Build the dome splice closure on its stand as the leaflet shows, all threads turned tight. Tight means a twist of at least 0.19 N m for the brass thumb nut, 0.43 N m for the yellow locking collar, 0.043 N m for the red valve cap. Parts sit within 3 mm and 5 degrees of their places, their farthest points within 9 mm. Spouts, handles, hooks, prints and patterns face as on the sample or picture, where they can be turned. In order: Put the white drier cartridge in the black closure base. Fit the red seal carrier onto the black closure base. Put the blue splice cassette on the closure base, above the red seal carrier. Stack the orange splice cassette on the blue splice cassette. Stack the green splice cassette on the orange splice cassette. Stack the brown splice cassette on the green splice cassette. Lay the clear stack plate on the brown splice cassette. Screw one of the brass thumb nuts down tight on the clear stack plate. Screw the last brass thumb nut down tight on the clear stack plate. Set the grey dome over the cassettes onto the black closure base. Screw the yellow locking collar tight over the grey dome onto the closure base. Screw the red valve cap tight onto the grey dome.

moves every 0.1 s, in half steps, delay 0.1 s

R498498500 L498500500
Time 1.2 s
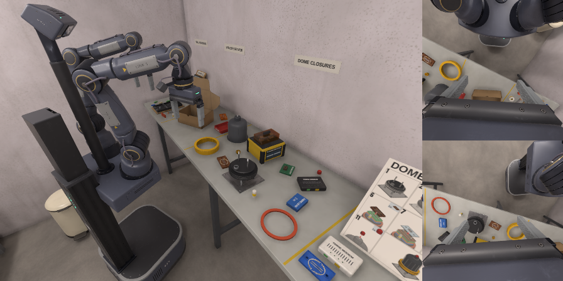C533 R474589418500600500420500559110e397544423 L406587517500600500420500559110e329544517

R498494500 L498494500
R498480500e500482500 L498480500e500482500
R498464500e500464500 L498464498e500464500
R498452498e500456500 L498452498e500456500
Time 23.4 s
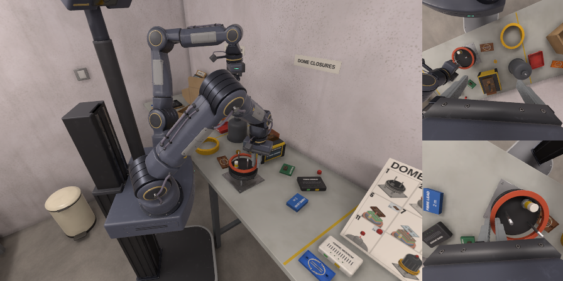C533 R539651424499600500413499549011e504547370 L520584474500600500490500600110e443528491

R498506500
R498504500
R498504498
R498504498500500496500
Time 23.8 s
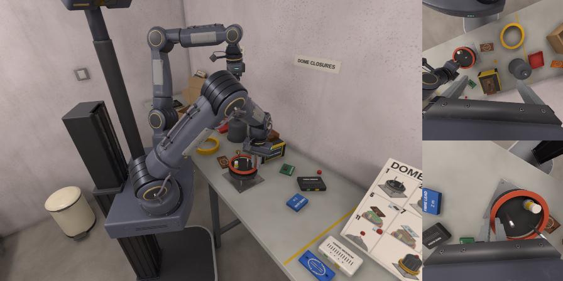C533 R539653424500600500413500549011e504548371 L520584474500600500490500600110e443528491

R498502498497500494500
R496500500495500492500
R498500500495500492500
R498500500497500494500
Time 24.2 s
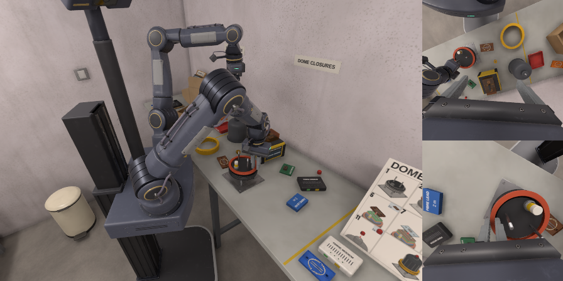C533 R539654424504600498413504549011e504547373 L520584474500600500490500600110e443528491

hold
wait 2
R498498498500500500510
hold
hold
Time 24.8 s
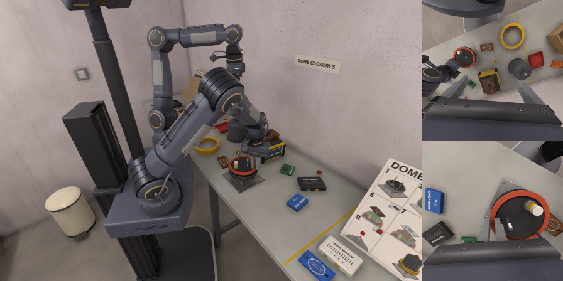C533 R539654424505600497413506549011e503546374 L520584474500600500490500600110e443528491

hold
hold
hold
R500486500
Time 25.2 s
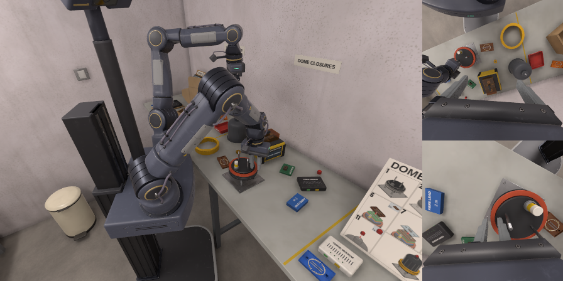C533 R539654424505600497413506549021e503546374 L520584474500600500490500600110e443528491

R498466500
R498440498500500500540
R498418496500500500540
R502420482500500500540
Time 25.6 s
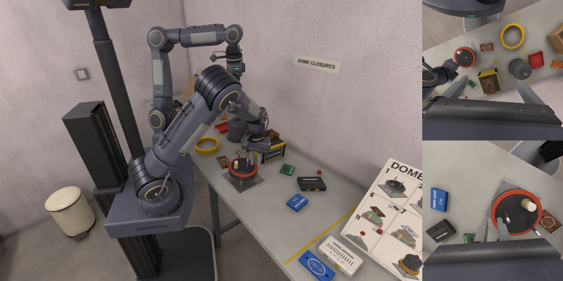C533 R539647424505600497413506549021e500544372 L520584474500600500490500600110e443528491

R508438455500504500540
R518466422500508500540
R526492393500512502540
R530512376500514502540
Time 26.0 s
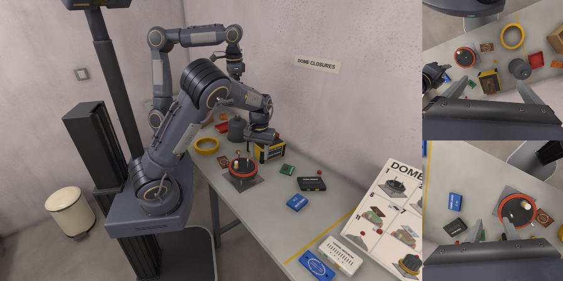C533 R541634415506600497414506551053e493539363 L520584474500600500490500600110e443528491

R530524376502516502540
R532530376502518502528
R532534378500520502500
R533536382500518502500
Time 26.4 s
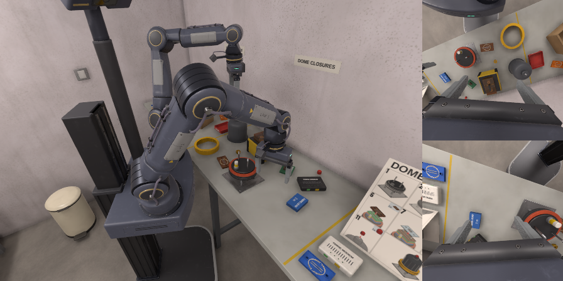C533 R548638388503600498421504561104e491539351 L520584473500600500490500600110e443528491

R534540380502518502500
R537542382502520502500
R539542384500520502500
R542544391500516500500
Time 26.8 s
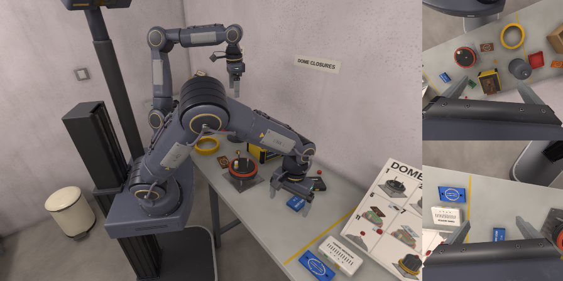C533 R556647361501600499431501572104e494544342 L520584473500600500490500600110e443528491

R542548391500514500500
R540552398502512500500
R535556408500510500500
R524552437500506500500
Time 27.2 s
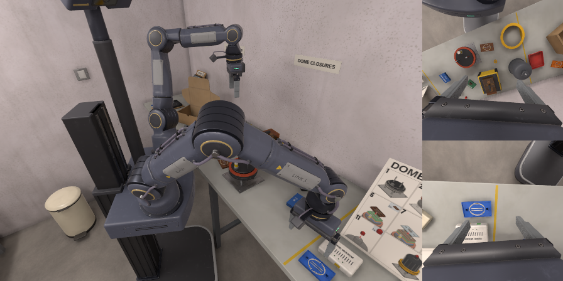C533 R565658338500600500439500579104e501554334 L520584473500600500490500600110e443528491

R511546469e520538480
R503530492
hold
R498500502
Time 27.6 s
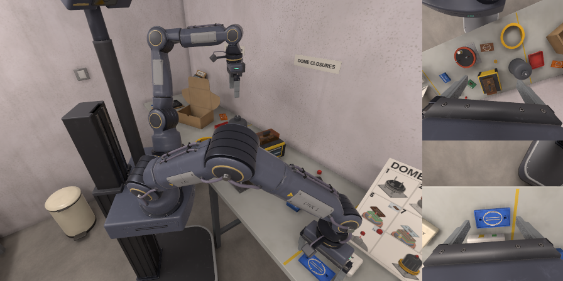C533 R569668329499600500441499581104e506562330 L520584473500600500490500600110e443528491

hold
hold
hold
R500510502500502498500
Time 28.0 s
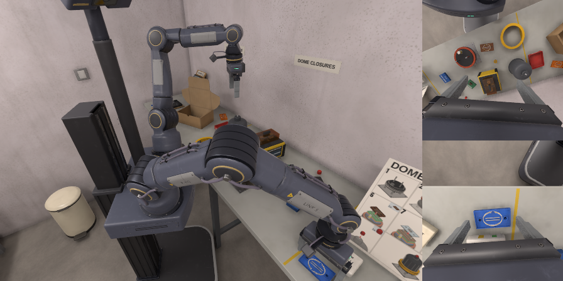C533 R569668329500600500441500581104e506562330 L520584473500600500490500600110e443528491

R500522502
R498526500
R498522500
hold
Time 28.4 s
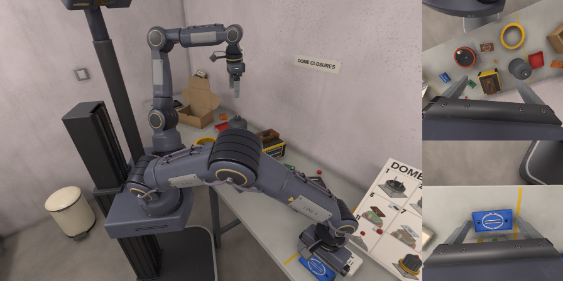C533 R569673329500600500442500582104e508564330 L520584473500600500490500600110e443528491

hold
R498498502500500500460
R498500502500500500460
R498498500500500500460
R498498500
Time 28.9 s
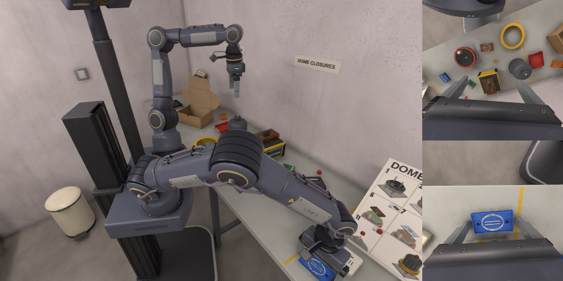C533 R569674329500600500442500582104e508565330 L520584473500600500490500600110e443528491

hold
R498498500500500500460
R498498500500500500490
R498498500500500500490
R498498502500500500490
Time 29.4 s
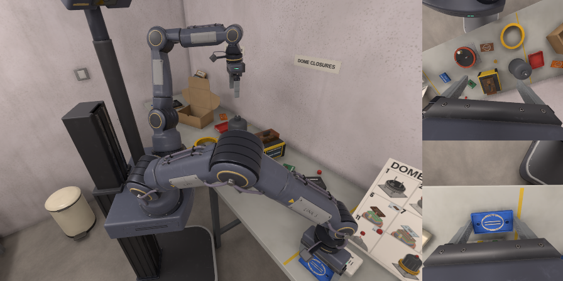C533 R569674329500600500442500582089e508565330 L520584473500600500490500600110e443528491

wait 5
R496482502
R493464507
R479446528
R459438552
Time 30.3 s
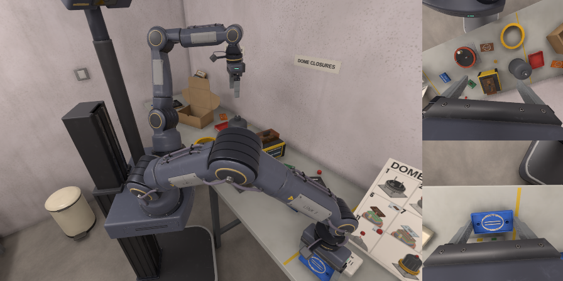C533 R569671330500600500442500582089e507563330 L520584473500600500490500600110e443528491

R445436570500502500500
R438438580
R437442591500502500500
R437446597500504500500
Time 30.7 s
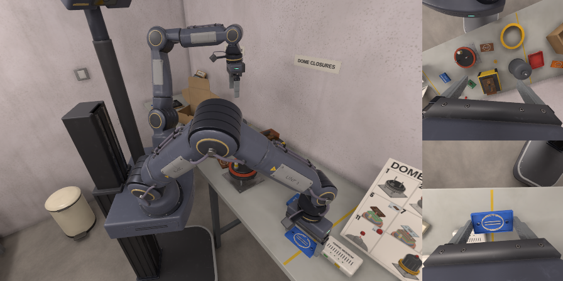C533 R559657343501600500443501582089e497549336 L520584473500600500490500600110e443528491

R442450600
R448452606500502502500
R454458607500502502500
R458460609500504502500
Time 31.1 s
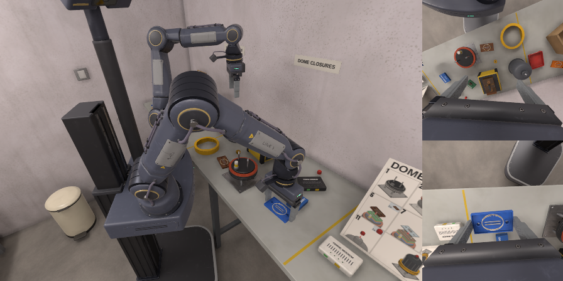C533 R546646365501600499445501583089e488539343 L520584473500600500490500600110e444528491

R459464611
R461466612502502500500
R461468614502502500500
R463472614500502500500
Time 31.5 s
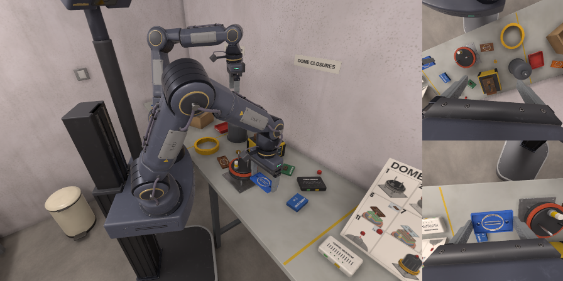C533 R538639390500600499446501584089e486535351 L520584473500600500490500600110e444528491

R463476618500502500500
R463480618
R468488608502502500500
R470498599
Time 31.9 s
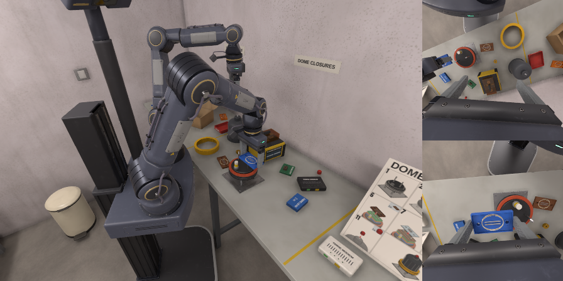C533 R530633415500600499448501585089e487535363 L520584474500600500490500600110e444528491

R478514566
R487526535
R495526513
R498518502e512510503
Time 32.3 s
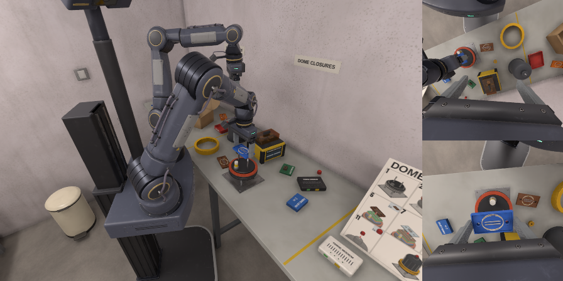C533 R526636431500600500448501586089e491537373 L520584474500600500490500600110e444528491

R500508498
hold
R498498498
hold
hold
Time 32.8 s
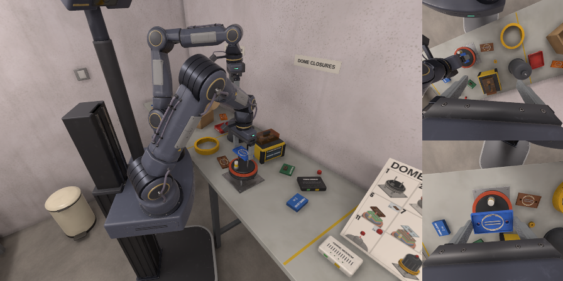C533 R526639431500600500448500586089e492538374 L520584474500600500490500600110e443528491

hold
R500500496500502500500
R500504496
R498506498
R498508498
R498508498
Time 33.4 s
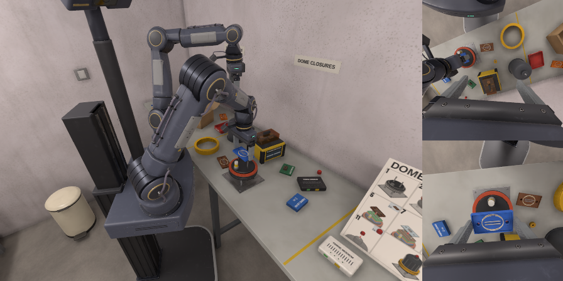C533 R526640431500600500449500586089e492538374 L520584474500600500490500600110e444528491

R498506498
hold
hold
hold
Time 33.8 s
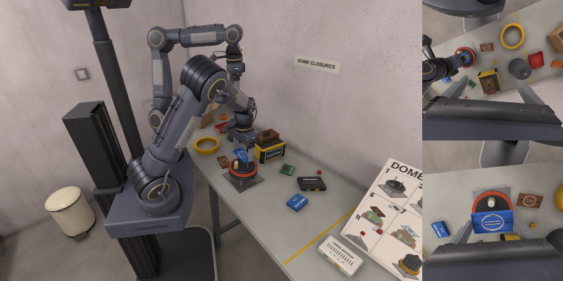C533 R526641431500600500449500586089e493539374 L520584474500600500490500600110e444528491

R498522498
R498546498500498500500
R498556498
R498564496
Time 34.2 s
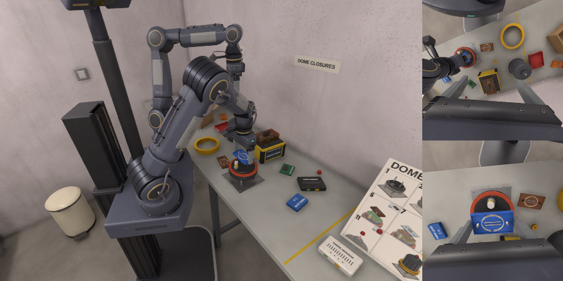C533 R526646431501600501448500586090e494540376 L520584473500600500490500600110e444528491

R496540498
R496516498
hold
hold
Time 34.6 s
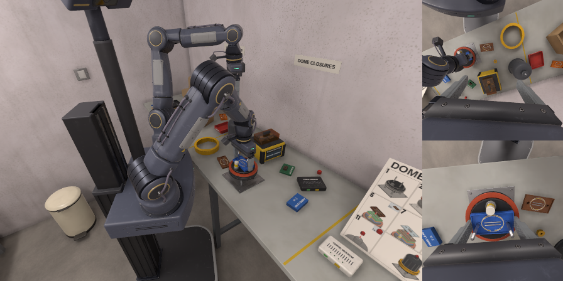C533 R526654431500600500448500586089e498543379 L520584474500600500490500600110e443528491

hold
R498498496498500504500
R498498496497500506500
R498498496
hold
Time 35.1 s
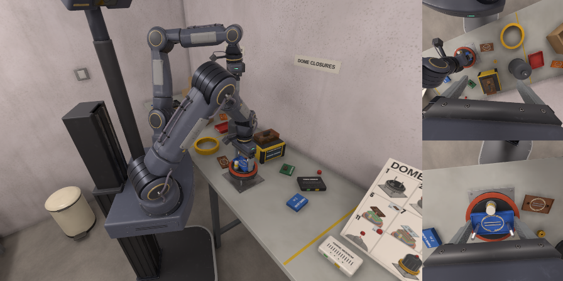C533 R526654431498600499449500586089e499544379 L520584474500600500490500600110e443528491

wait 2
R498498498
R498502498
R498506498
hold
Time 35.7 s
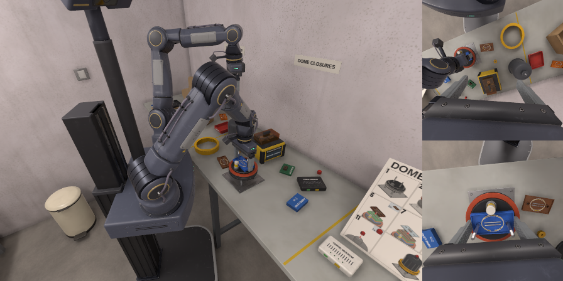C533 R526654431498600499449500586089e499544380 L520584474500600500490500600110e443528491

hold
R498498498
hold
hold
hold
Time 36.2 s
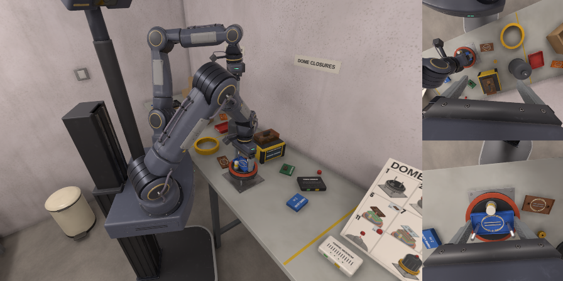C533 R526655431498600498449500586089e499544380 L520584474500600500490500600110e444528491

R498500498500500500511
hold
hold
hold
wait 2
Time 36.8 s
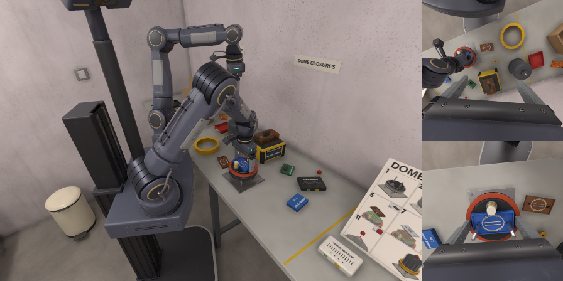C533 R526655431498600498449500586100e499544380 L520584473500600500490500600110e443528491

R498492500 L497500506500500500460
R498472500 L496506524500502500460
R498448500 L495512551500506500460
R498426498 L492520581500512502500
R499418490 L492528605500520502467
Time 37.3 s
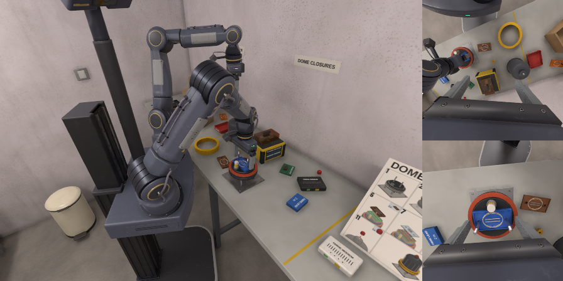C533 R526649431498600498449500586100e497542378 L520586479500600500492500600095e442528492

R503436468 L493532617500526502500
R506466435 L494534619500528504500
R509486403 L496534619502532504500
R512496380 L495536617502536504500
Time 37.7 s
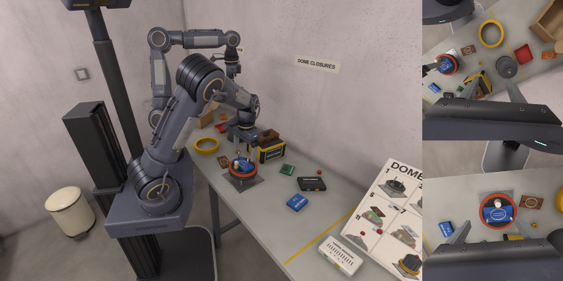C533 R527636424498600499448500586100e490537369 L519593504497600499510501599062e443529494

R513500370500500498500 L498536619502540504500
R512500372 L498536621505540506500
R510498376 L498538621505542506500
R509496391500500500500 L498538621504544504500
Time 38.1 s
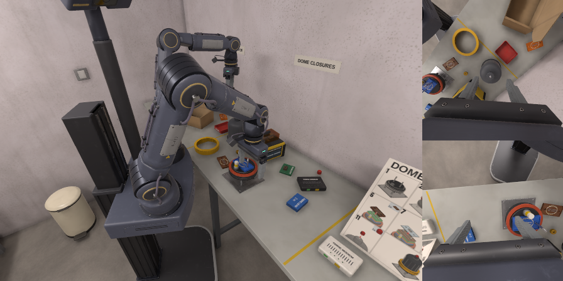C533 R530635397499600499448500586100e482534353 L518601530494600502537500593062e452531496

R506496421 L500536619504544504500
R501496454 L496536619504544504500
R500498478 L492538623504544504500
L486538620506544503500
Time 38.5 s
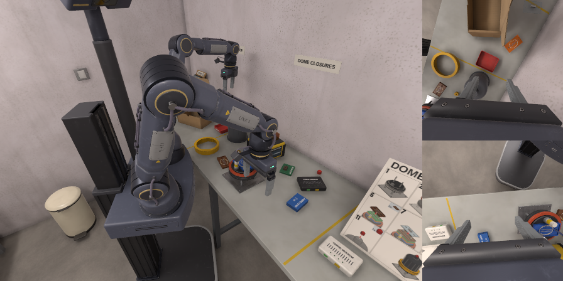C533 R531635379498600499448500586100e476533345 L518609557491599507565501576062e464537503

L477538619506544503500
L473542611506542501500
L470556603506542501500
L474574587506540501500
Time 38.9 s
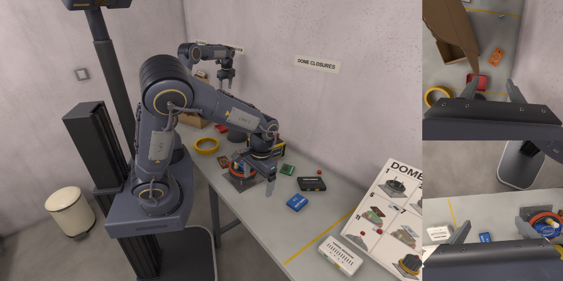C533 R531635379498600499448500586100e476533345 L514618583492599513586501551062e470548515

L484596564506536499500
L490612543506534499500
L495618527504532500500
L498618516504526500500
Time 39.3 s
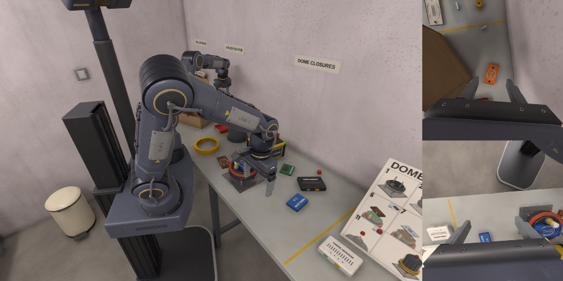C533 R531635379498600499448500586100e476533345 L509638599495598518597500526062e471558525

L499612506504518500500e520544520
L500596500504512500500
L500566498502506500500
L500536498
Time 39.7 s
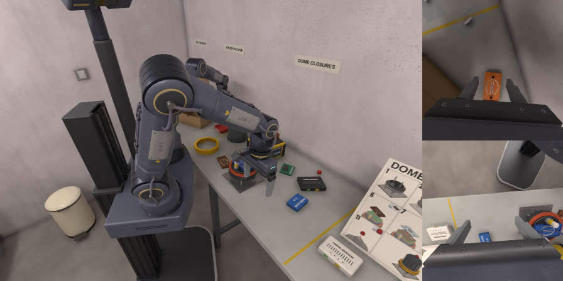C533 R531635379498600499448500586100e476532345 L509663601498598521599500511062e475568530

L500514498
hold
hold
hold
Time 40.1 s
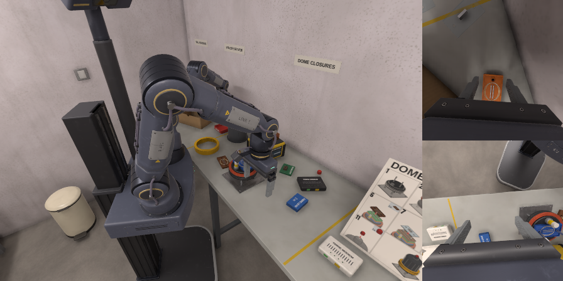C533 R531635379498600499448500586100e476532345 L509668601498598521599500510062e475571531

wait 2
R500500496 L499494494
hold
L500496496
hold
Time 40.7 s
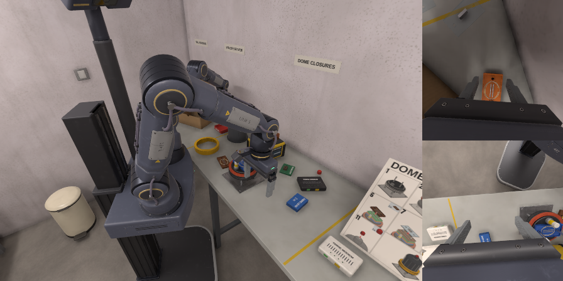C533 R532635378498600499448500586100e476533345 L509668601498598521599500510062e475570531

hold
L500510498
L500522498
L500526498
L498520500
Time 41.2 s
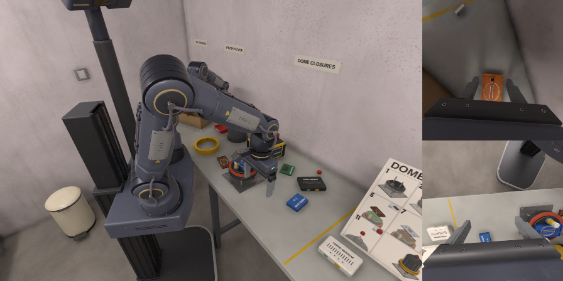C533 R532635379498600499448500586100e476533345 L509671601498598521599500510062e476572531

L498510498
hold
hold
L498496498500500500460
L498498498500500500460
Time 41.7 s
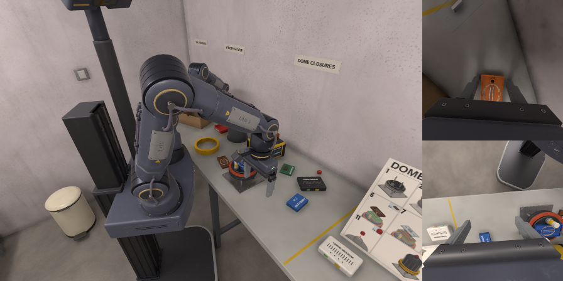C533 R532635378498600499448500586100e476533345 L509674601498598521599500510062e477573532

L498498498500500500460
L498498498500500500460
L498498498500500500490
L498498498500500500490
L498498498500500500490
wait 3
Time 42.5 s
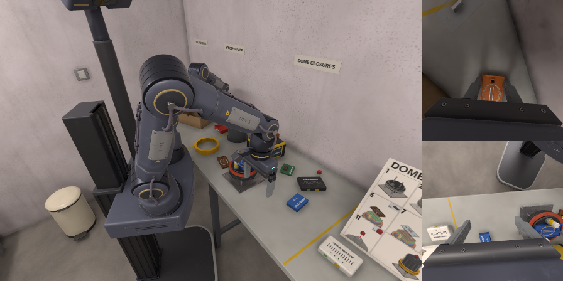C533 R532635379498600499448500586100e476533345 L509674601498598521599500510050e477574532

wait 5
L498480498500496500500
L498458498500490500500
L498426498500484498500
L500398496500482498500
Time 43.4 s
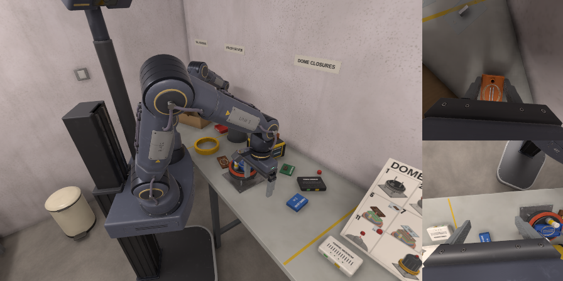C533 R532635379498600499448500586100e476533345 L509668601497598520599500515050e476571531

L499378494500482500500
L499374492500484502500
L503370492500486500500
L507374487500488500500
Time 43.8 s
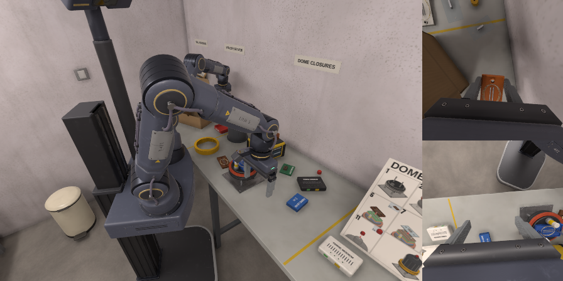C533 R532635378498600499448500586100e476533345 L510642600495598520596500528050e473561526

L510384481500490500500
L516400474500492500500
L523438464500494500500
L529476451500494500500
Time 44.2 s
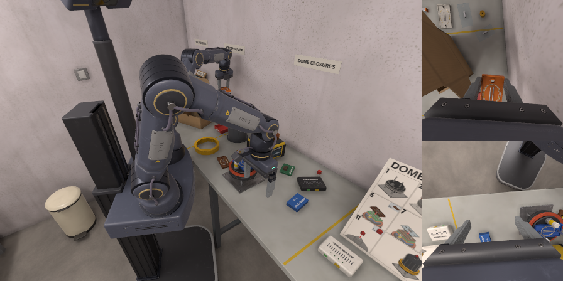C533 R532635378498600499448500586100e476533345 L513619596493598520594499535050e472554521

L531500423500494500500
L530510397500494500500
L524510379500492500500e490450441
L520510371498492500500
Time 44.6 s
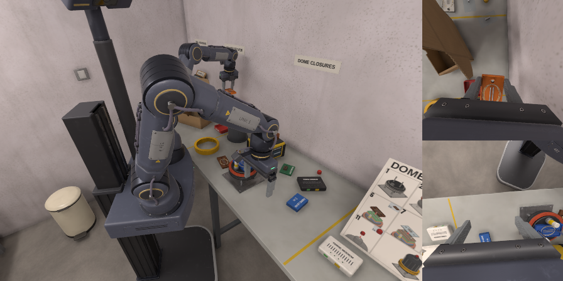C533 R532635379498600499448500586100e476533345 L520619578492598520592499539050e471547513

L516506374498494500500
L514506374500494500500
L512504372500494500500
L509504368498496500500
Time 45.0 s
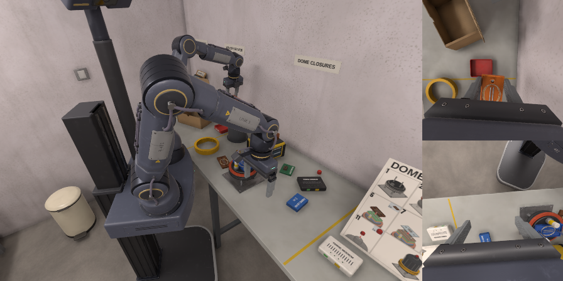C533 R532635378498600499448500586100e476532345 L523621550492598519590499544050e466537501

L509504370498496500500
L509504370500494500500
L507504371
L505504371498496500500
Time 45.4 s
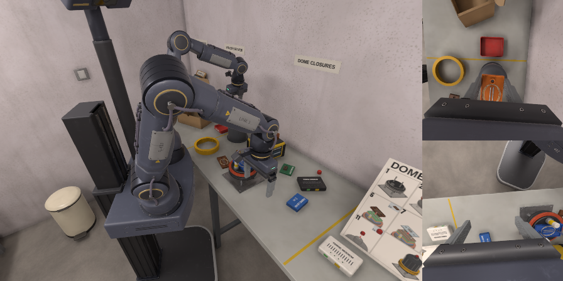C533 R532635378498600499448500586100e476532345 L526622522491598519588499547050e462533494

L505504371498496500500
L505506369498496500500
L502506373498496500500
L501508371498496500500
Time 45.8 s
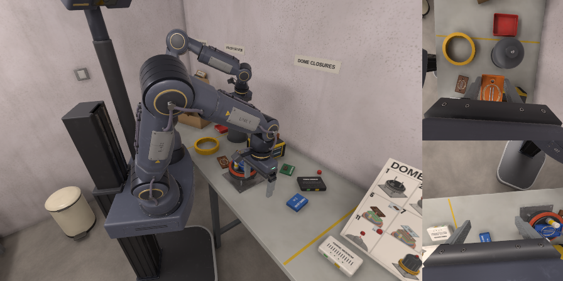C533 R532635378498600499448500586100e476532345 L527624494490598518587499549050e462531488

L499510371e526500453
L494510374500498500500
L487512371500498500500
L484516377
